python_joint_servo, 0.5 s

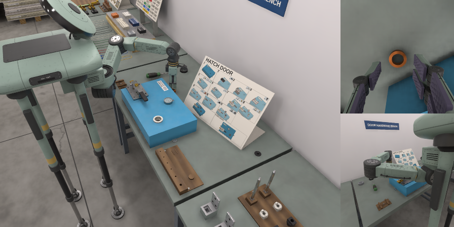R joints -64 101 83 112 77 93 -20, 673 50 58, 0 0 -100, -50 -87 0, 53. Torso joints 610. Base. Camera 31 -1176 1042, 34 66 -67, 89 -45 0
arm.servo_j([-1.111, 1.759, 1.443, 1.959, 1.349, 1.617, -0.342])
arm.gripper.move(0.053)
torso.move(0.610)
base.move(0.000, 0.000, 0.000)

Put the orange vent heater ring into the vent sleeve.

arm.servo_j([-1.107, 1.733, 1.484, 1.973, 1.389, 1.586, -0.352])
